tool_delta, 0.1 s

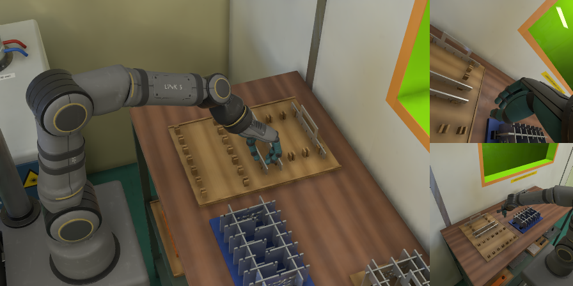R 103 899 818, 3 100 -3, 99 -3 -14, 11, tips 13 27 105, 18 51 105, 4 51 106. Base. Camera 1015, 0 72 69, 100 0 0

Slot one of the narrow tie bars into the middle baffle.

R557487499501503473501t499500500m500500500 B500500500
